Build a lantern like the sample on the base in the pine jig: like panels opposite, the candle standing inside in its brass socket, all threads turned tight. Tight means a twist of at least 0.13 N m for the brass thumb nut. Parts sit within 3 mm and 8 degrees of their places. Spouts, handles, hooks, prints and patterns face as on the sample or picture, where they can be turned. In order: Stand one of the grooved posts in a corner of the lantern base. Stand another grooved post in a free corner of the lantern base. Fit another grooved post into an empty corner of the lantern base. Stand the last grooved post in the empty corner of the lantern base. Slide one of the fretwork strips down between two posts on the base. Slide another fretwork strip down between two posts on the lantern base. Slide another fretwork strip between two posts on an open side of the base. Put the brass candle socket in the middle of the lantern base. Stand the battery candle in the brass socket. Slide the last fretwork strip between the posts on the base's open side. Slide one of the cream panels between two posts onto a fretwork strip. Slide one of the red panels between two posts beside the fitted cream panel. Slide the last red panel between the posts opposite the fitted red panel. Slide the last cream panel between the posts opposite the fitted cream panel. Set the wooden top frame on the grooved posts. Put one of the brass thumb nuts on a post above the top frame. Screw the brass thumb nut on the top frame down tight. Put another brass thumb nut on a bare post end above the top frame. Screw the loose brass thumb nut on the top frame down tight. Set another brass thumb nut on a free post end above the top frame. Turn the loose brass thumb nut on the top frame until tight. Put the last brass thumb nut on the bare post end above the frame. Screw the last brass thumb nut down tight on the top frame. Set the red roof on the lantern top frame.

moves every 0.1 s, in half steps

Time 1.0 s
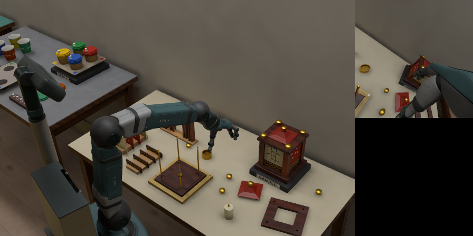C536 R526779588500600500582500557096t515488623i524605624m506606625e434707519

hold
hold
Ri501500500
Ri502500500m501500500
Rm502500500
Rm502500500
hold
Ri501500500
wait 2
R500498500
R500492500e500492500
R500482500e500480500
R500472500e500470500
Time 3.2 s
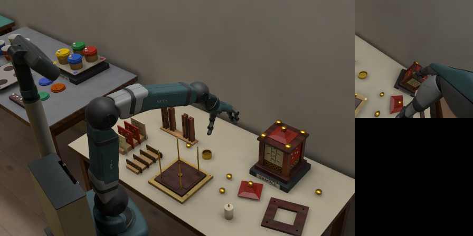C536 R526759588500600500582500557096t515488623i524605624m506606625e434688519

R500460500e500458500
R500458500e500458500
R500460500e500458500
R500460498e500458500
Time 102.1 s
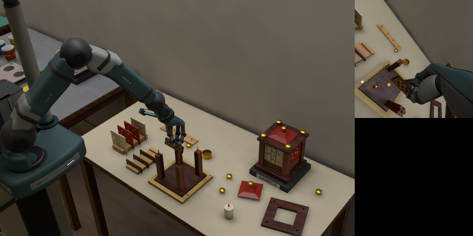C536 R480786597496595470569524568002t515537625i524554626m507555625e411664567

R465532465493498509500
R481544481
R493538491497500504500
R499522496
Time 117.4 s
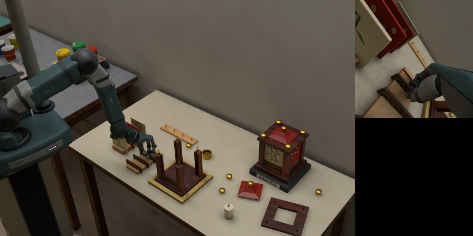C536 R448834638517597484568500574002t515537625i525554627m507555626e404696612

Rt500505498i499497498m499499498
Rt500505498
hold
Rm500499500
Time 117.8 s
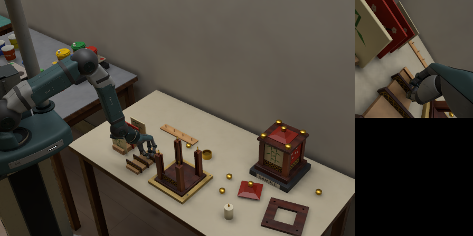C536 R447834638517597484568500574002t515537625i524554626m506555625e404696612

hold
hold
R500486500
R500470500
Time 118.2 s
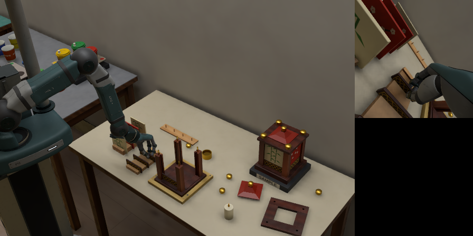C536 R448832638517597484568500574002t515537625i524554626m506555626e404695612

R507458505
R517456511
R535466521
R549478527
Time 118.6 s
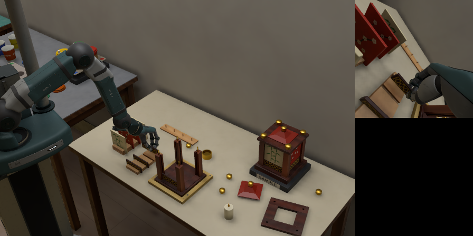C536 R453824641517597484568500574002t515537624i524554626m506555626e401689611

R543488524
R530492516
R513496508
R504498503
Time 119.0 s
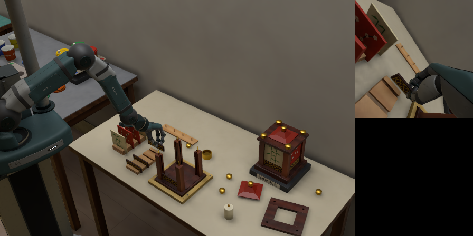C536 R458823644517597484568500574002t515537624i524554626m506555626e402690611

hold
hold
hold
B504500504
B511500510
